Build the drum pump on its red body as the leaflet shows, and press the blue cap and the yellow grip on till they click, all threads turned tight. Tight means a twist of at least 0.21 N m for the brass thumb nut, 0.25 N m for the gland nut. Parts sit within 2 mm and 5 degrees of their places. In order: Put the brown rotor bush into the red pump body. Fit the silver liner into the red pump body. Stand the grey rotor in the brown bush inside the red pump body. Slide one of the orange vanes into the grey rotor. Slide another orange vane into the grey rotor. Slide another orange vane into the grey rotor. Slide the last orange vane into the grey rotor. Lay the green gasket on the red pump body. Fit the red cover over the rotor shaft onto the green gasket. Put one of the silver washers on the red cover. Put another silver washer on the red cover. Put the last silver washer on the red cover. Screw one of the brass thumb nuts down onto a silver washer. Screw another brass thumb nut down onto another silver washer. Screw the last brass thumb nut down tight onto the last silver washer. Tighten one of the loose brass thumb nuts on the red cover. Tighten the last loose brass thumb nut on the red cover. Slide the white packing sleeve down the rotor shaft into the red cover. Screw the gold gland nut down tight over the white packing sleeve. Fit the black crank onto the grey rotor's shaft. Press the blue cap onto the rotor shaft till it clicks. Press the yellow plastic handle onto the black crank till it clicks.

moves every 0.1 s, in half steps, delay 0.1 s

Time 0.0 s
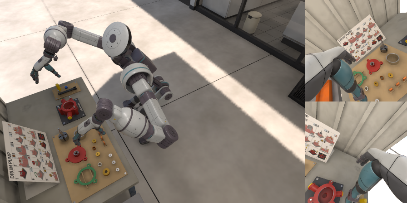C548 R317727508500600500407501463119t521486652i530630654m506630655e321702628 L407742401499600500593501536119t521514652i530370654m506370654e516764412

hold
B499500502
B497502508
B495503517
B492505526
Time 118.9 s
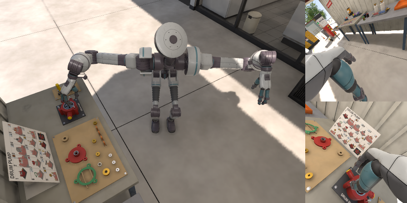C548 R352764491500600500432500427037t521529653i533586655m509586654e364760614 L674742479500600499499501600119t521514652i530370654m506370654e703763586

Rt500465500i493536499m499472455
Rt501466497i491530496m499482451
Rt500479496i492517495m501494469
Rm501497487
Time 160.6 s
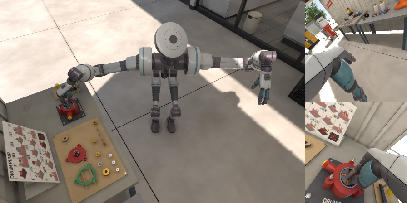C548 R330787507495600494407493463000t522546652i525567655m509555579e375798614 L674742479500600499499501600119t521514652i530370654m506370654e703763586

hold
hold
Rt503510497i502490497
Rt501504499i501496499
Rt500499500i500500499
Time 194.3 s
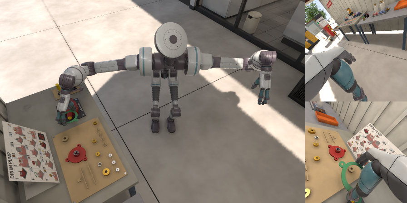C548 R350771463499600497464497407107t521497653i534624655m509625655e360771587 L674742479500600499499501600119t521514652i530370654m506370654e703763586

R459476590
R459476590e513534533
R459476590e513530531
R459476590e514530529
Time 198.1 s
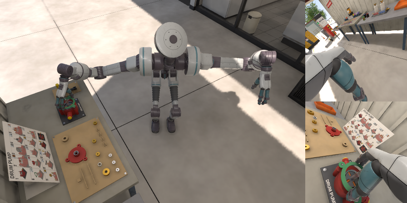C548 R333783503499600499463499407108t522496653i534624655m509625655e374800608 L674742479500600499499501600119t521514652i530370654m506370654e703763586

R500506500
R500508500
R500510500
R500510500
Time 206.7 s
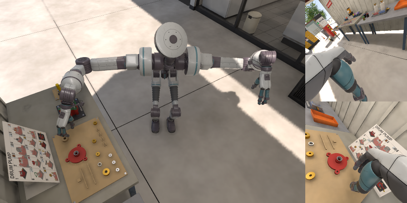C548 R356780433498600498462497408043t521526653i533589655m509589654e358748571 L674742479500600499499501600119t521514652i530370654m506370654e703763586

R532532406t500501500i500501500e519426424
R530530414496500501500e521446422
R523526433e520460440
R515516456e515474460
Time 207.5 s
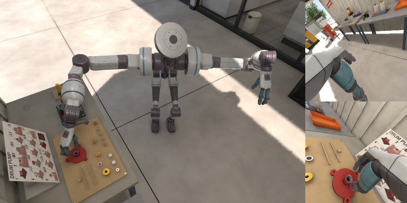C548 R365789406498600496461495408042t522527653i533589655m510589654e364727547 L674742479500600499499501600119t521514652i530370654m506370654e703763586

hold
R500502498
R509514497
R517526497
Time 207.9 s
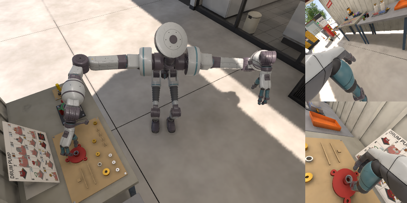C548 R365789406498600495461495408042t522527653i533589655m510589654e364727547 L674742479500600499499501600119t521514652i530370654m506370654e703763586

R515534496500502500500
R509538497
R504536499
R502528500
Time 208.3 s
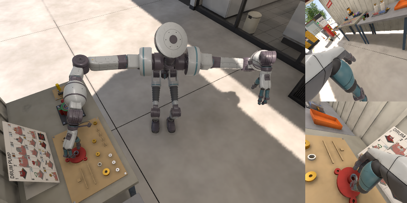C548 R368796405498600495460495408042t522527653i533589655m510589654e365728546 L674742479500600499499501600119t521514652i530370654m506370654e703763586

R500514500
hold
R500500500
hold
Rt500501500i500498500m500499500
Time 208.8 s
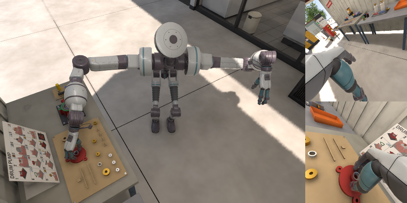C548 R368800405498600495460495408042t522527653i533589655m510589654e365728545 L674742479500600499499501600119t521514652i530370654m506370654e703763586

Rt500504500i500494500m500495500
hold
Rt500504500i500494500m500495500
Rt500504500i500494500m500495500
Ri500494500m500495500
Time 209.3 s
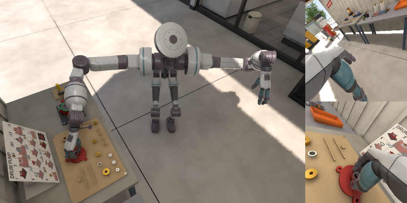C548 R368800405498600495460495408031t522531653i533582655m509584654e365728545 L674742479500600499499501600119t521514652i530370654m506370654e703763586

Rt500504500i500494500m500495500
Rt500499500i500494500m499500500
Rt500506499i500496499m499497499
Rt502522494i499490496m499490496
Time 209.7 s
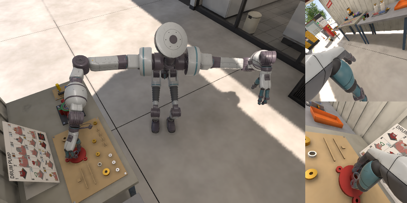C548 R368800405498600495460495408026t522532653i534577655m509581655e365728545 L674742479500600499499501600119t521514652i530370654m506370654e703763586

Rt502529491i498487495m499486495
hold
Rt502527491i498487496m499486495
Rt502530490i497485495m500484494
Rt503534487i497484494m500482492
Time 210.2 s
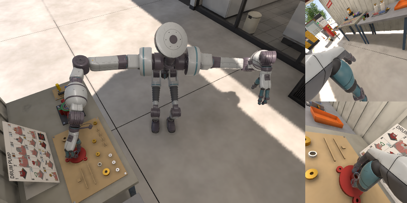C548 R369800405498600495461495408020t522536653i534575654m508579654e365728545 L674742479500600499499501600119t521514652i530370654m506370654e703763586

Rt503538485i497482493m500480491
hold
hold
Ri496483493m498480491
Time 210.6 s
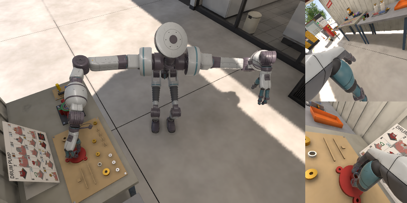C548 R368800405498600495460494408020t523537653i535573654m510580654e365728545 L674742479500600499499501600119t521514652i530370654m506370654e703763586

hold
Rt503535486i496485494m498481492
Rt502526491i497490496m500486494
Rt501509498i499497499m501495498
R498502500500498498500t500499500i501500500m501500500
Rt500499500i501500500m500501500
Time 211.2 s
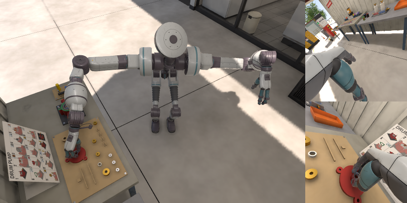C548 R368800405497600495460494408020t522537653i534574654m509580654e365728545 L674742479500600499499501600119t521514652i530370654m506370654e703763586

R500502500500500500500t500499500i500501500
Rm500501500
Rt500498500i500503500m500502500
R498500500t499494500i500510500m500507500
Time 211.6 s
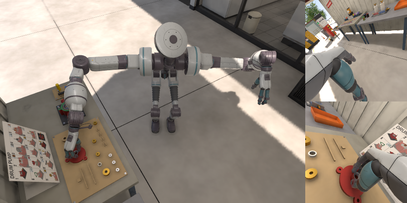C548 R368800405498600495461495408024t522534653i535575654m509582655e365728545 L674742479500600499499501600119t521514652i530370654m506370654e703763586

R496500501t499493500i499512500m500508499
R496500501t499496500i499508500m500504500
R498500502t500499500m500499500
Rt500501500
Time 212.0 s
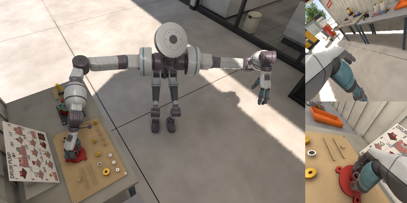C548 R368800406498600495461495408039t521528653i534586654m509589654e365728546 L674742479500600499499501600119t521514652i530370654m506370654e703763586

hold
Rt500501500
hold
Rt500501500m500498500
Rt500504500i500496500m500495500
Rt500504500m500495500
Rt500504500m500495500
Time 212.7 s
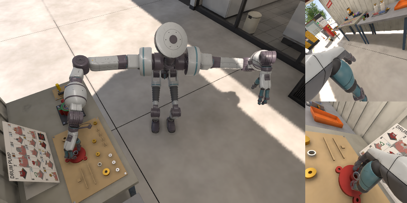C548 R367800406498600495461495408035t521530653i534586654m509585655e364729546 L674742479500600499499501600119t521514652i530370654m506370654e703763586

Rt500504500i500496500m500495500
Rt500501500m500499500
Rt500499500i500496500
Ri500496500
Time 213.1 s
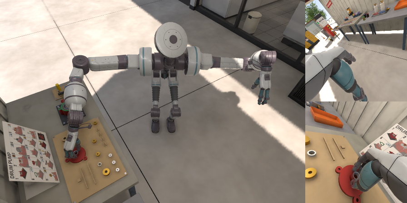C548 R367800406498600495461494408027t522533653i534580654m509581655e364728546 L674742479500600499499501600119t521514652i530370654m506370654e703763586

Ri500496500
Rt500507499i499498500m500496499
Rt502519495i498493497m500491496
Rt502521494i498492497m500490496
Rt502521494i498491497m499489496
R498500500t502524492i498489496m499488495
Rt502526492i498488496m499487495
Rt502530490i498487496m499485494
hold
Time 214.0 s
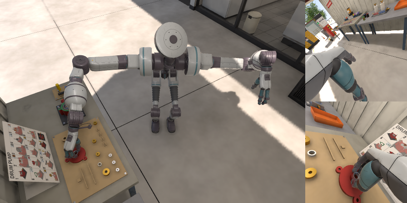C548 R367800406498600495461494408022t522536653i533577654m509580654e365729546 L674742479500600499499501600119t521514652i530370654m506370654e703763586

Rt502531488i498486495m499484493
Rt503534486i498484494m500482492
hold
Rt503535486m500481492
Rt502527491i498488496m499485494
Rt500509498i499496499m499495498
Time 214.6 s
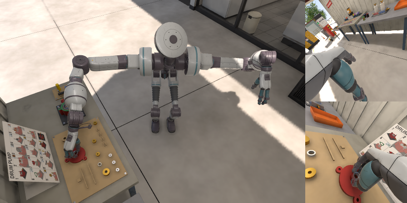C548 R367800406497600495461494408020t522537652i534576654m509580654e364729546 L674742479500600499499501600119t521514652i530370654m506370654e703763586

Rt500499500i500501500m499500500
Rm500501500
Ri500501500
Rt500500499i500501500m500501500
Rt500498500i499503500m500503500
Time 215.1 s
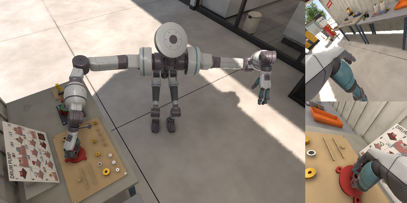C548 R367800406498600495461494408025t522535653i535578654m508582655e364728546 L674742479500600499499501600119t521514652i530370654m506370654e703763586

R498500502t500495500i499508500m500505500
R493500503t499494500i499508500m501505499
Rt499496501m501502500
hold
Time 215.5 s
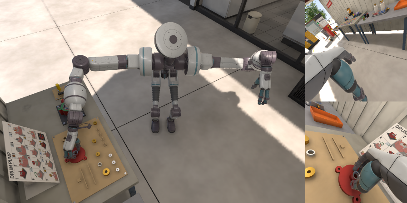C548 R366800406498600495461495408036t522530653i533585654m509587654e364729546 L674742479500600499499501600119t521514652i530370654m506370654e703763586

hold
Rt500501500i500500501
Rt500504500m500498500
Rt500507500i500496501m500495500
Ri500494500m500495500
Rt500505500i500493500m500495500
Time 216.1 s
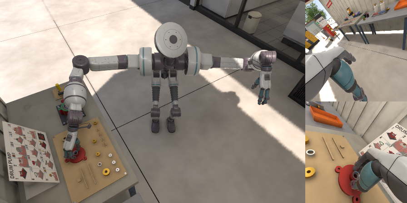C548 R367800406498600495461495408033t522532653i533586655m509585655e364729546 L674742479500600499499501600119t521514652i530370654m506370654e703763586

Rt500499500i500493500m500495500
Rt500507498i500496499m500497499
Rt502523493i499490496m499490496
Rt504537486i498484493m499484492
Rt505540484i497481493m499482492
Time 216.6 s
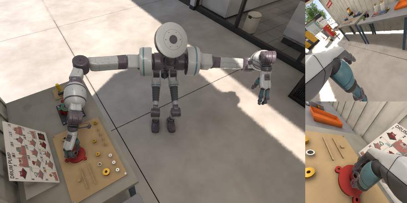C548 R367800406498600495461495408024t521535653i534580655m509580654e364729546 L674742479500600499499501600119t521514652i530370654m506370654e703763586

hold
Rm499481492
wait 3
R498496500
R498492500
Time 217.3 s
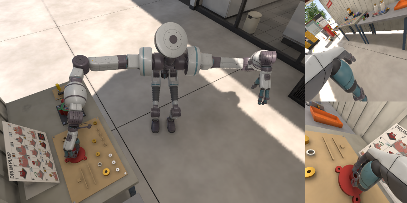C548 R367800406497600495461494408022t521537653i534579654m509580654e364729546 L674742479500600499499501600119t521514652i530370654m506370654e703763586

R500488500
R502484500
hold
hold
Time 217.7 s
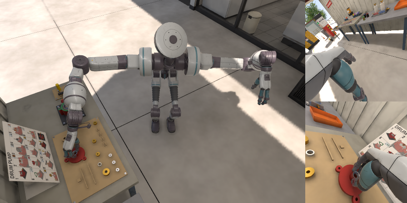C548 R366799406498600495461494408022t521538653i534579654m509581655e364729547 L674742479500600499499501600119t521514652i530370654m506370654e703763586

hold
R496484513
R491476529
R484468548500502500500
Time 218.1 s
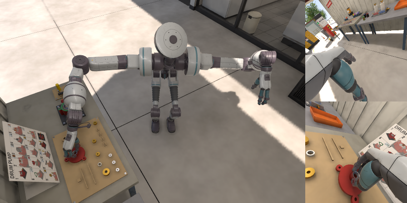C548 R366798407498600495461495408021t521538653i534579654m509580655e364729548 L674742478500600499499501600119t521514652i530370654m506370654e703763586

R480456562
R476454569
R476456571500502502500
R476458571
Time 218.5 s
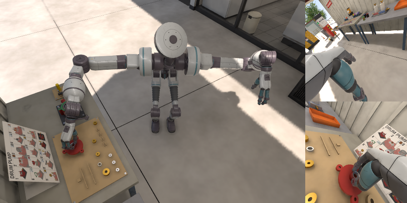C548 R362791419498600495460494408021t522538653i534579654m509580655e360737561 L674742479500600499499501600119t521514652i530370654m506370654e703763586

R476458571
R476458571
R476460571e500562549
R476458571500502502500e503556545
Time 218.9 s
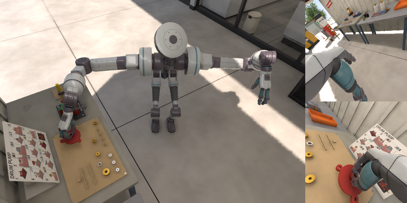C548 R356783434497600494459494409021t522538653i534579654m509580655e358753574 L674742479500600499499501600119t521514652i530370654m506370654e703763586

R476458571
R478458571i497480493m499480490
R476458571
R476458571502502500500
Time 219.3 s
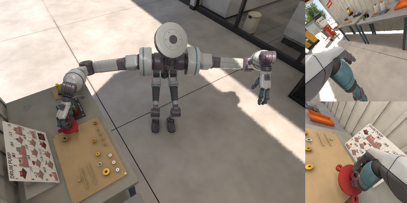C548 R351776450496600494459492409021t522538653i534579654m508580655e359766583 L674742479500600499499501600119t521514652i530370654m506370654e703763586

R476458571502502502500
R478458571
R478458571e508528524
R476458571e506518523
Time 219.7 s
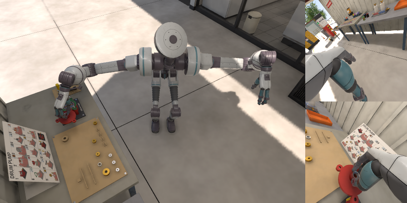C548 R346768465495600494458492410021t522538653i535579654m508580655e362776589 L674742479500600499499501600119t521514652i530370654m506370654e703763586

R476460571502502502500
R476468573
R475470575
R475478577
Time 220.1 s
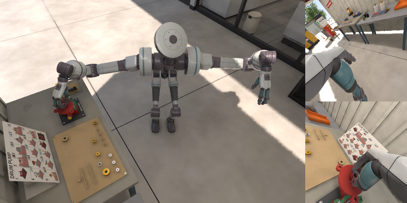C548 R340761481494600494457492410021t522538653i535579654m508580655e364782594 L674742479500600499499501600119t521514652i530370654m506370654e703763586

R475482575
R479488565502502502500
R483490556
R487494540
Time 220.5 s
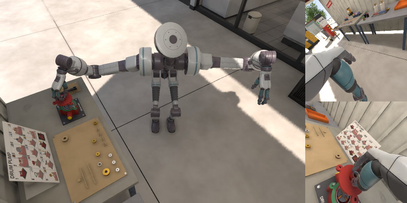C548 R334759497493600494457491410021t522538653i535579654m508580655e367789598 L674742479500600499499501600119t521514652i530370654m506370654e703763586

R491494527
R496494513
hold
hold
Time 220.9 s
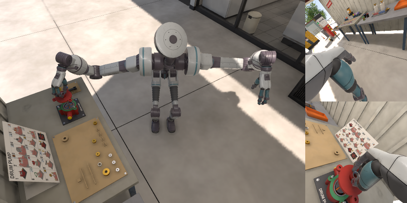C548 R332759503493600494456492410021t522538653i535579654m508580655e368792600 L674742479500600499499501600119t521514652i530370654m506370654e703763586

hold
hold
hold
R504490501
hold
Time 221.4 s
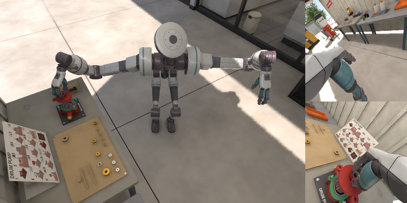C548 R332759503493600495456492410021t522538653i535579654m508580655e368791600 L674742479500600499499501600119t521514652i530370654m506370654e703763586

hold
hold
hold
R504494503498496500500
R504496503498494498500
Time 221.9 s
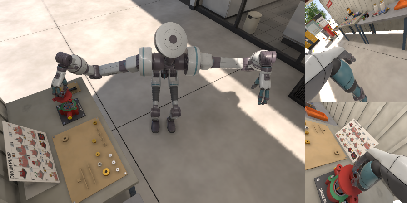C548 R332759503493600495456492410021t522538653i535579654m508580655e368791600 L674742479500600499499501600119t521514652i530370654m506370654e703763586

R504498503498494498500e501500506
R502498502498494500500
R502500502
R502502502t505536486i495480493m500479489
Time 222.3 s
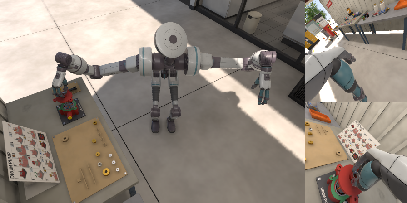C548 R333760503494600493461491409021t522538653i535579654m508580655e368792601 L674742479500600499499501600119t521514652i530370654m506370654e703763586

R502504500
R502504500
R502504502
R502504502t504537485i497481493m498481490
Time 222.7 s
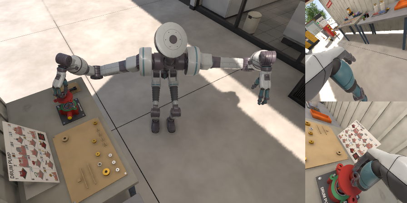C548 R333762503494600493461491408021t523537653i533579654m509580654e369794601 L674742479500600499499501600119t521514652i530370654m506370654e703763586

R502502500
R502502500
R502504500
R502504500
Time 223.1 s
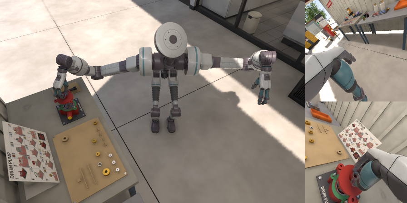C548 R333764503494600493461491408021t523537653i532579654m508579654e370795602 L674742479500600499499501600119t521514652i530370654m506370654e703763586

R502504500
R502504502t502537484m500481490
R502504502
R502504500
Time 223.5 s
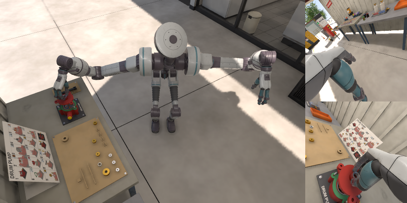C548 R333767503494600493461491408021t523537653i532579654m508579654e371797603 L674742479500600499499501600119t521514652i530370654m506370654e703763586

R500504500
R500502500
R502502502
R502504502
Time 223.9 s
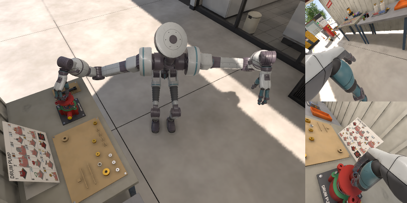C548 R333769503494600493461491408021t522538653i532579654m508579654e372798604 L674742479500600499499501600119t521514652i530370654m506370654e703763586

R502506500
R502504500
R502504500t502537485
R502504500
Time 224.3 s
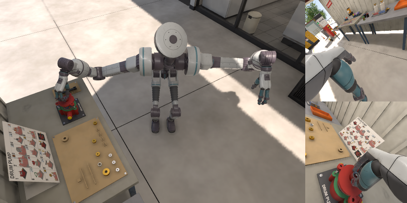C548 R333771503494600493461491408021t522538653i532579654m508579654e373799604 L674742479500600499499501600119t521514652i530370654m506370654e703763586

R502504500
R502502502
R502498502
hold
